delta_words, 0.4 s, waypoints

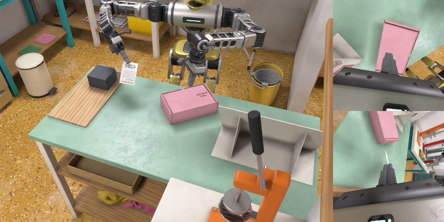R -218 864 1276, 50 58 -65, 15 -79 -59, 0. L 89 860 1084, -17 98 -6, -34 0 94, 0. Base. Camera 1062, -2 69 72, 100 2 0

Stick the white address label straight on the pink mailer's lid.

R right 133 down 13 near 85 tipnear 6 ccw 15 tipright 6 close 1 L right 0 tipaway 0 B500500500
